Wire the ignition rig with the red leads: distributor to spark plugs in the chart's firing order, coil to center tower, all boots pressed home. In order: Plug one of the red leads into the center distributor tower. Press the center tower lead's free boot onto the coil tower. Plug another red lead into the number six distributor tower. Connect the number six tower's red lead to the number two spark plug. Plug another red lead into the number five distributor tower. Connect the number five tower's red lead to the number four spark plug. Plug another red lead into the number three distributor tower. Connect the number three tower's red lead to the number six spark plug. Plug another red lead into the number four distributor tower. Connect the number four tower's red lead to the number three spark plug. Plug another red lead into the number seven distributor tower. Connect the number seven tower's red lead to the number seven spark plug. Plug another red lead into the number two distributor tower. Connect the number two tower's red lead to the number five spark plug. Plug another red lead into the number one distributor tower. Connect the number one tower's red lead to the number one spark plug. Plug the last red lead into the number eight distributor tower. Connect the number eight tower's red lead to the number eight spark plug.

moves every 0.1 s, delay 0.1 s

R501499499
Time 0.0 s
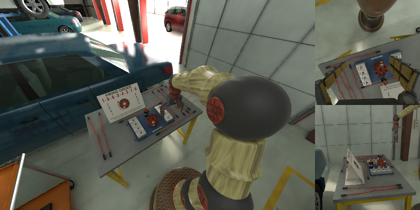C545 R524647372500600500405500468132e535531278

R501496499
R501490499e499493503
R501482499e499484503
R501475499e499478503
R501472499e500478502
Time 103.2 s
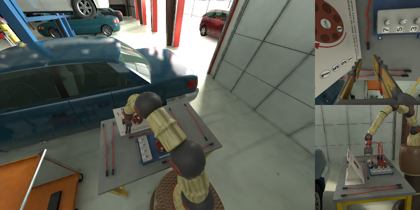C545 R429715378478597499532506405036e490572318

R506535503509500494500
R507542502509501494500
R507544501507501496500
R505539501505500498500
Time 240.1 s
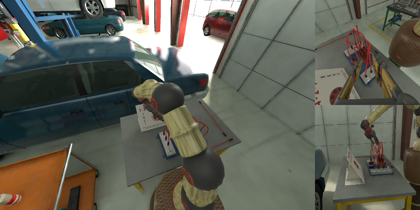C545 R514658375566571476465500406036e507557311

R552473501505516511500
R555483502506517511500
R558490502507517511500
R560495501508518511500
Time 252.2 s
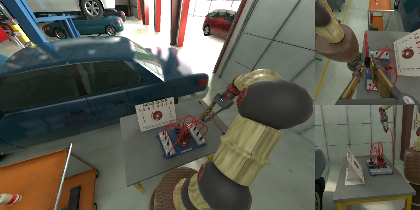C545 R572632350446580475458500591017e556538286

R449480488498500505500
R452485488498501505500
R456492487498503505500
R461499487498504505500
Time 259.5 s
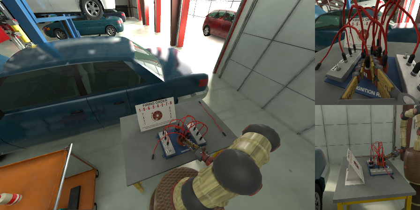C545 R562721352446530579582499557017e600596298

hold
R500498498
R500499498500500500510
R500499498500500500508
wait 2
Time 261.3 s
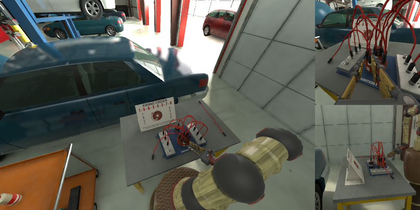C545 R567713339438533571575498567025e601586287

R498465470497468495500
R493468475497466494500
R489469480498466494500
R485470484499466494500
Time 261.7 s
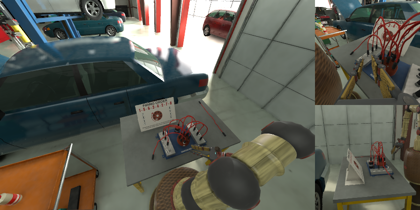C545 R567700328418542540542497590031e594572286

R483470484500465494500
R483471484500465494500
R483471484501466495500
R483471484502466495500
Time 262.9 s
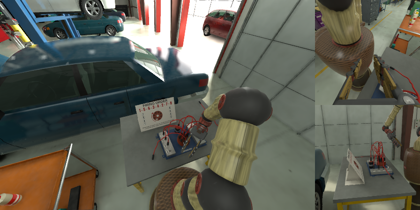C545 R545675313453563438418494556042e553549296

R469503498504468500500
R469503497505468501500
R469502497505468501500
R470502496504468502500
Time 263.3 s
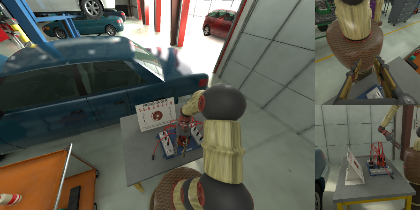C545 R532676312486567427401493513042e539548297

R470503496504468503500e469501494
R470503496504468503500e470502491
R471503496504468503500e471501490
R473506496503468504500e473502492
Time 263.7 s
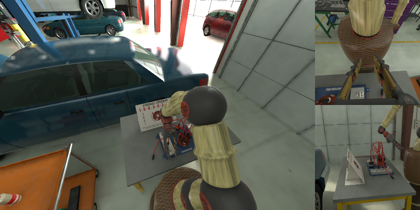C545 R520677311518571432406491467042e526548294

R475510497503469504500e474504492
R478516498502469505500
R481520500502468505500
R483524500502468505500
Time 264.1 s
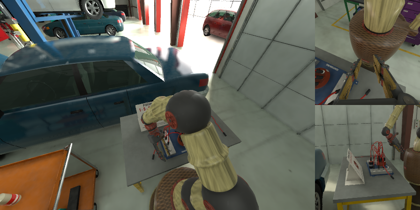C545 R510681311542575448431490429042e516548290

R484526500502468506500
R485527500501468506500
R485527500500468506500
R485527500500468506500
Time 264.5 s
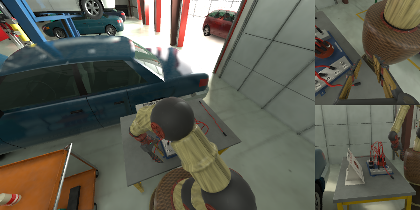C545 R502692311556578473470488405042e507551287

R485527501499468506500
R486527500499467505500
R486527500498467505500
R486527500498468505500
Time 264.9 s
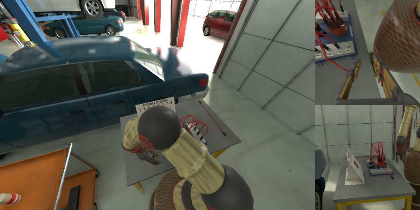C545 R496703312558582498516486402042e499555283

R487526501497468505500
R487527501497468505500
R487527501496467505500
R487527501496467504500
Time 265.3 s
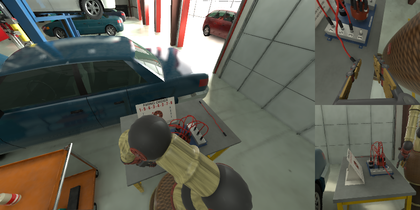C545 R490715313549585519558485420042e493560279

R488526501496468503500
R489523501496472503500
R491518501497477502500
R494512501498484502500
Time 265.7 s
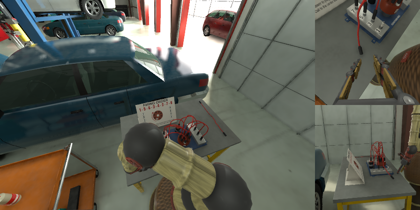C545 R485726314535588532586483453042e490565278

R497507500499490501500
hold
R501500500500499501500
R501499500500500501500
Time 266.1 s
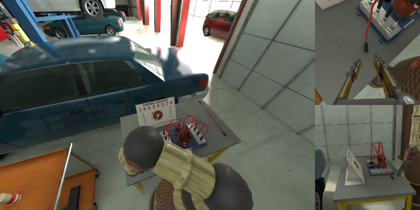C545 R482730314528589535593483468042e489568277

hold
hold
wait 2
R503498500
R504498500
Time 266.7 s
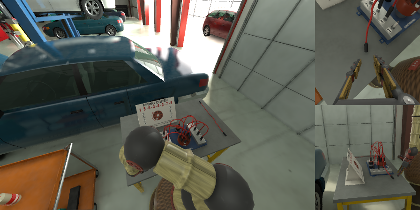C545 R482730314528589535593484468042e490568277

hold
hold
hold
R502501505e494501509
R504503513499502501500
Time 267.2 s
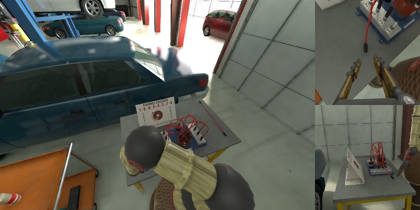C545 R483730314528589535593484468042e490568277

R507507524498503501500
R509510531497504502500
R510512530498503502500
R509514523499503501500
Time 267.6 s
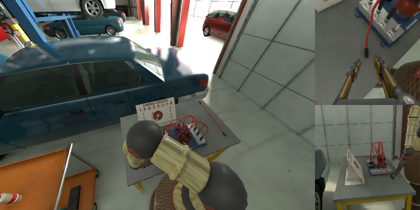C545 R485734323528591532592484465042e490571286

R508516513500501500500
R506515507
R505512503
R503507502
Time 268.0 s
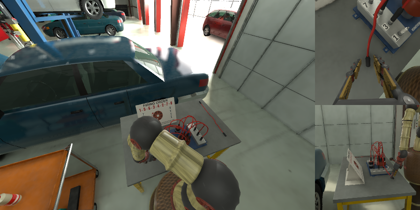C545 R488741329528591530591484463042e489576292

R503503500
hold
R501498500
hold
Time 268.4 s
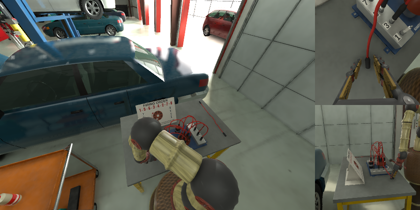C545 R489743330528591530592484463042e489579293

hold
hold
R502500500500500501460
R502500500500500501460
R502499499500500500460
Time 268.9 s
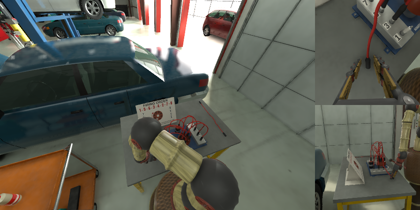C545 R489743330528591530592484463042e490579293

R501498499
hold
R501499500500500500460
hold
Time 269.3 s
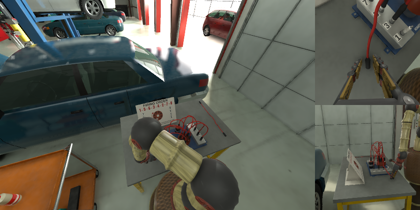C545 R489743330528591530592484463033e490579293

hold
hold
hold
R501497499
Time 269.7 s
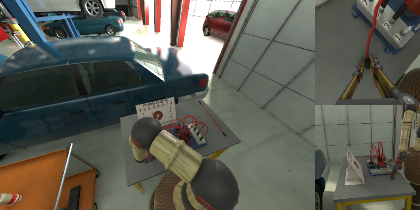C545 R489744330528591530592484463017e490579293

R501489499
R501479499
R501474499
R502475499
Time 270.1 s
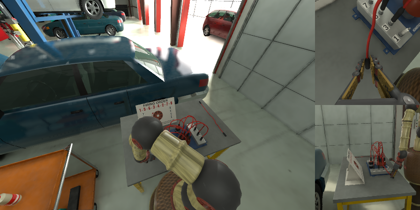C545 R489740330527591530592485463017e491575292

R502484500
hold
hold
hold
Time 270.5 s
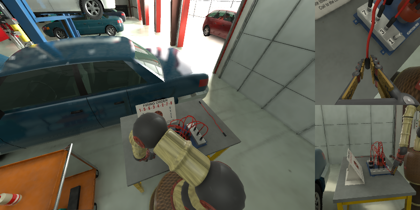C545 R489733330528591530592484463017e493570291

R501498499
R502497499501501500500
R503495499502502500500
R505491500505503499500
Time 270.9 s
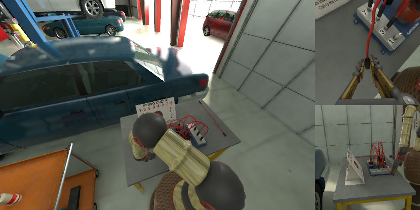C545 R489733330528591530591484463017e493570291

R508485501509505498500
R511480501512507497500
R512476501514509496500
R514475501516511494500
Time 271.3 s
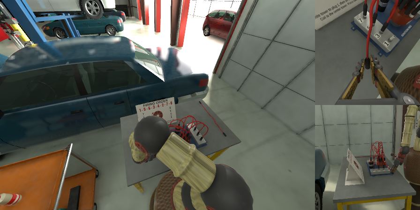C545 R491728331532587538588487455017e495568286

R515474502516511493500
R517475503516511493500
R520476504516512492500
R523478504516512491500
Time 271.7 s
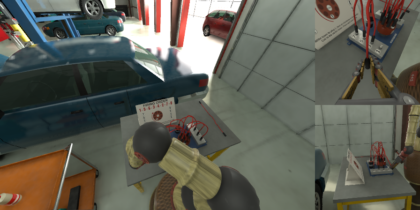C545 R497719332545574549580491441017e495568280

R525480505516512490500
R525485505514510490500
R523492504511509492500
R520497503508507493500
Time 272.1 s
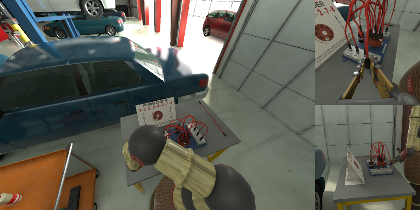C545 R505711334562557555569495427017e491572281

R518498504507506494500
R521501505508506494500
R528506508509508492500
R531511509509508492500
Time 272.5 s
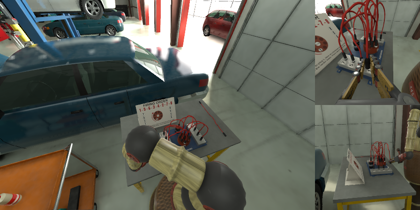C545 R513711335571545554561498421017e487578284

R528513510507506494500
R521512508504503496500
R513508505
R506503502
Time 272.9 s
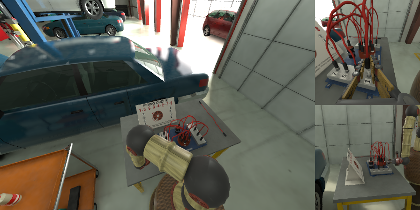C545 R524716339580533550553500415017e484590293

hold
hold
hold
hold
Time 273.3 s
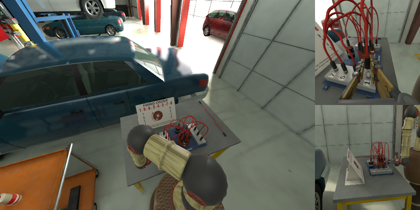C545 R525717340580532551554500416017e483591294

hold
R502499499
hold
hold
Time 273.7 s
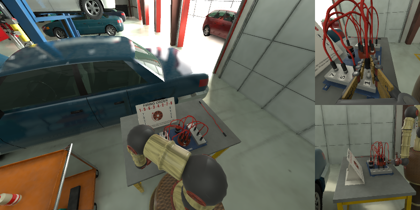C545 R525717340580532551554500416017e484591294

R503503500499500500500
R506507501
R506509501499500500500
R504509501
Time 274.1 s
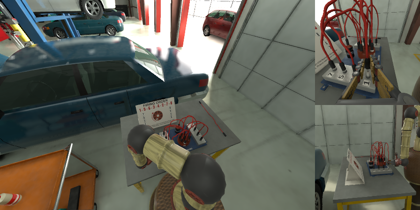C545 R526719340580533550553499415017e483593295

R502509500
R502509499
R501508499
R501508499
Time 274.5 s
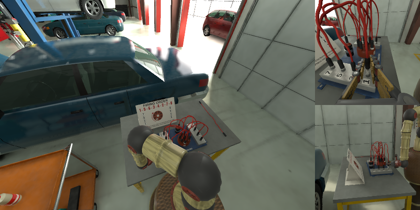C545 R527723340580533550554498416017e482597296

R501507499
R502506499
hold
R502502500
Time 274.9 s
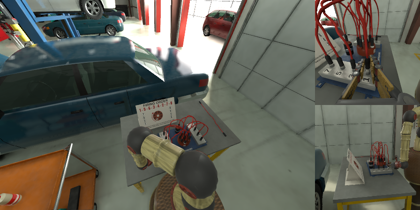C545 R526726340580532550554499416017e481600297

hold
hold
R503502500
R503505500
R503507500
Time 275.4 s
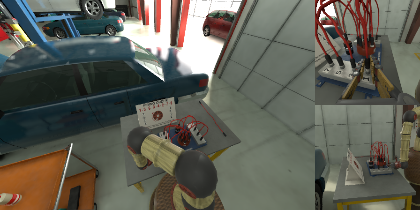C545 R526727340580533550554498416017e481600298

R503508500
R503509500
R503509500
R503506500
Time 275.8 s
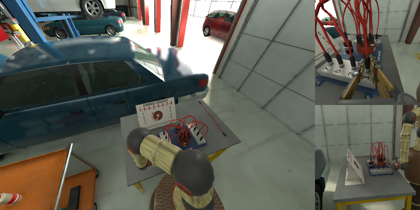C545 R526729341580532550554498416017e480603299

hold
R503506500
hold
hold
R503502499
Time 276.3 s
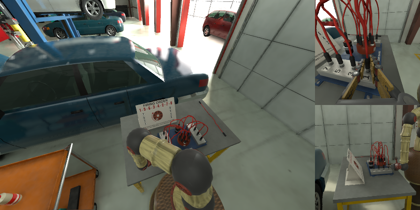C545 R526729341580531551554499416017e479604299

R502498499
R502497498
hold
hold
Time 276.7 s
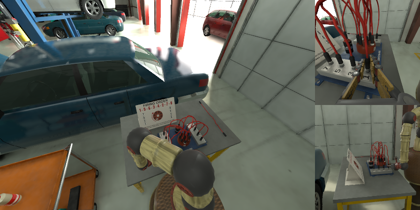C545 R526729340580533550554498416017e480602297

hold
R501498498
R501499498500500500510
R501499498500500500509
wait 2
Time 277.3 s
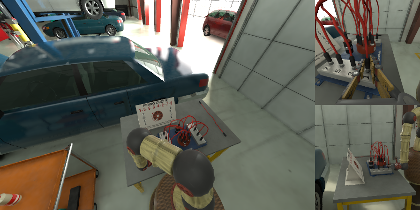C545 R526729340580533551554499416017e480602297

hold
R502499500
R501499500
R499498499
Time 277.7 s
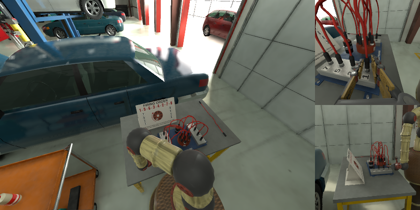C545 R526729340580533550554499416026e480602298

R496496497
R492494493500501501500
R487490489499502501500
R479484485497505504500
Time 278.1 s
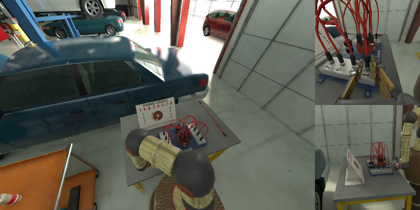C545 R524728338580534550553499415026e479601296

R473478482495508508500e507469484
R471469482494514512500
R475462483494520514510
R482453488495525515500
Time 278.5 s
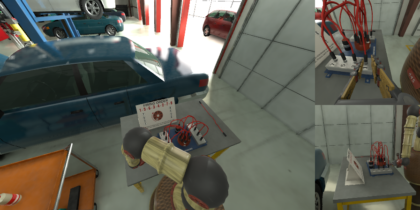C545 R513718331581546537542499409026e482589290

R490447492496529513500
R497441497497531511500
R503438499498533510500
R506437501500533509500
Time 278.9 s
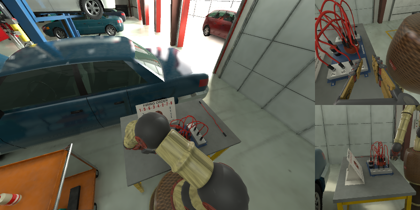C545 R509698328579562503505499400036e495568290

R508436501501533508500
R508436500502533508500
R510438500503533507500
R516446502504533507500
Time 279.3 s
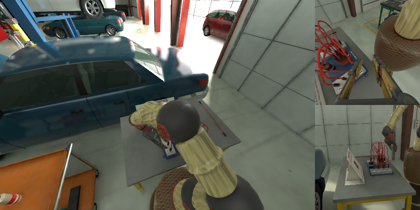C545 R511673328564572472461499408036e512553287

R524455506504533506500
R536469510504533505500
R546481514505533504500
R555492517505533503500
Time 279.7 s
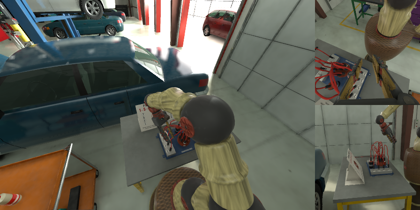C545 R521658332539579453425498434036e525545283

R559497518506533503500
R562501518506533502500
R562501518507533501500
R562501518507533500500
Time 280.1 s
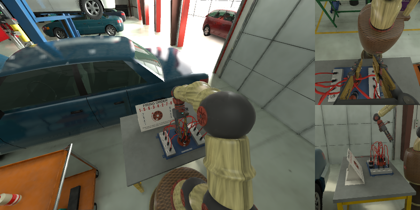C545 R543657339511584447403497475036e536544285

R561501517507533499500
R561501517507532497500
R560502517508532497500
R559502517508532496500
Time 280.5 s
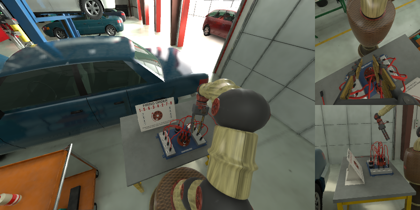C545 R567658346489589455402498521036e546546289

R559501516507533496500
R559501516506533495500
R558501516506533494500
R557502517505533493500
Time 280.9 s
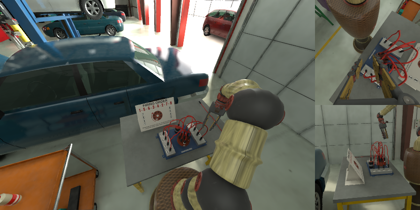C545 R591659353475593472422498562036e557548292

R557501516505533493500
R557501517504533493500
R557501516504533492500
R557502517503533492500
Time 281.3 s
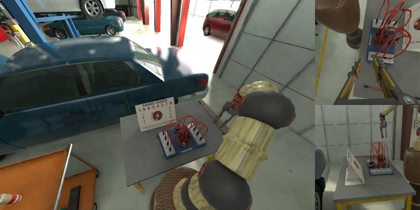C545 R614660360474596488458499591036e568551294

R556502517502533492500
R554504517501533491500
R552508517501533491500
R546516515500532490500
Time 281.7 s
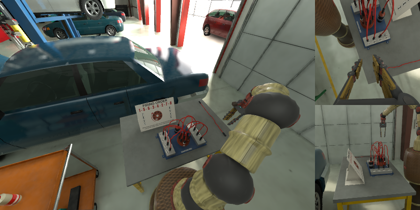C545 R636662366481598500502500600036e578555297

R540527513499532490500
R533538511497531489500
R528546510496531489500
R525551510495530489500
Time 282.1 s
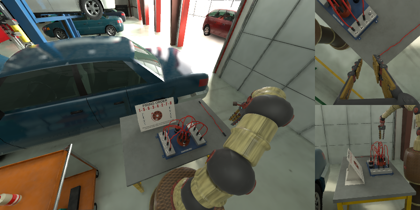C545 R652674371494600502544501590036e585562302

R524552510494530489500
R524553510493530490500
R524553511492531491500
R524554510491531492500
